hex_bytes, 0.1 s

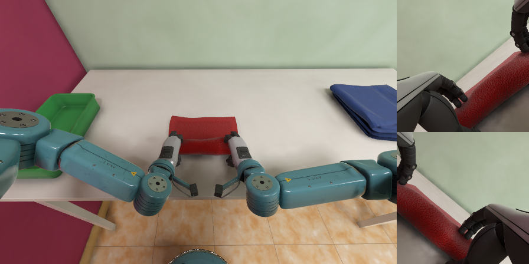R 104 460 302, -9 87 49, 0 -50 87, 52, tips 15 13 124, 21 81 125, 4 80 125. L -67 461 304, 9 86 50, 0 50 -87, 52, tips 15 -13 125, 22 -80 126, 4 -80 126. Base. Head 0 50. Camera 1292, 0 77 64, 100 0 0

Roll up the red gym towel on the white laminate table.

80080181584880D80D86B8008008008008008008008008008007FE8137BC8007FB97F8077C17FF7F982A7FE8008167FE800800800800800
